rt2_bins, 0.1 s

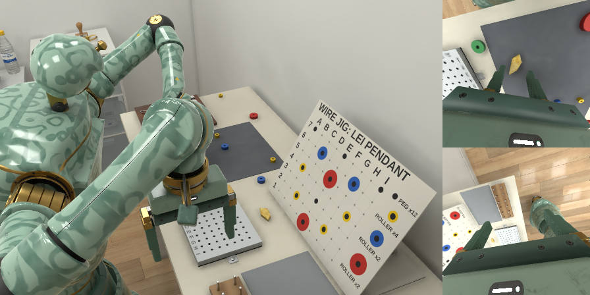R 419 -399 314, 0 1 -100, -97 -26 -1, 110. L 385 151 58, 0 -1 -100, 15 99 -1, 45. Base. Camera 448 -880 812, 4 83 -56, 99 -9 -5

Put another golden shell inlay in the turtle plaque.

0 128 128 128 128 128 128 0 128 128 124 128 128 128 151 128 128 128
